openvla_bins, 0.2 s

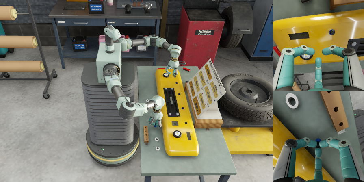R 143 253 1793, -2 76 65, -52 -56 65, 9, tips 0 -13 132, 10 5 132, -12 6 132. L 318 -151 2116, -2 76 65, 43 60 -68, 23, tips 0 19 132, 17 -10 133, -17 -10 132. Base. Camera 1382, 2 -76 -65

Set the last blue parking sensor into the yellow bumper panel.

139 108 111 128 128 128 0 128 128 128 128 128 128 128 128 128 128 128 128 128 128 128 42 128 128 128 128 128 128 128 128 128 128 128 128
